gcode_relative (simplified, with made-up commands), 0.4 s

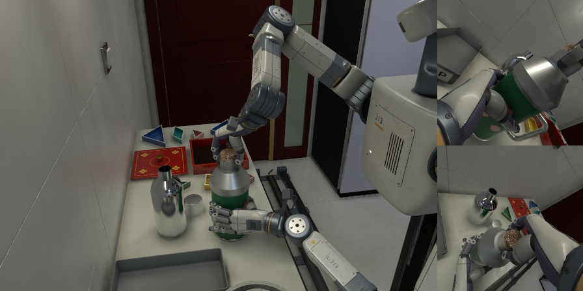R 503 -128 244, 0 0 -100, 65 -76 0, 41, tips 15 18 124, 24 74 125, 5 74 125, -10 40 59, -21 40 53. L 506 -123 113, 28 -96 -9, -96 -28 0, 96, tips 2 16 119, 21 -100 123, 4 -100 125, -14 -99 120, -31 -125 83. Base. Camera 637 697 750, -11 -87 -48, -99 15 -4

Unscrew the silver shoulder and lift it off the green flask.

T1 G91 G1 X0.6 Y1.1 Z0.8 A-0.1 B0.1 C45.5 S26.7
T1 M100 (thumb) -1.0 -6.1 3.0
T1 M100 (index) 0.9 3.3 2.1
T1 M100 (middle) 0.0 2.4 1.4
T1 M100 (ring) -0.9 0.8 -0.9
T1 M100 (little) -0.4 1.0 -0.6
T2 G91 G1 X0.0 Y0.0 Z0.0 A0.0 B0.0 C0.0 S86.2
